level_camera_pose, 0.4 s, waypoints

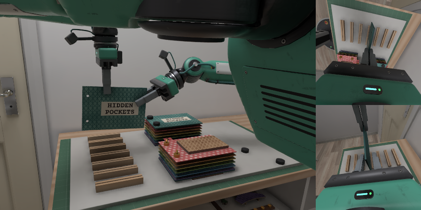R -59 174 694, -84 45 -30, -35 -2 94, 24. L -149 132 659, -1 100 1, -34 -1 94, 2. Base. Camera 1211, 1 26 97, 100 -2 0
R485543423416545470465498594024 L463533415499600501466499594002 B500500500

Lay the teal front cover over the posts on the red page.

R484544423416545470465498594024 L463533415500600501466499594000
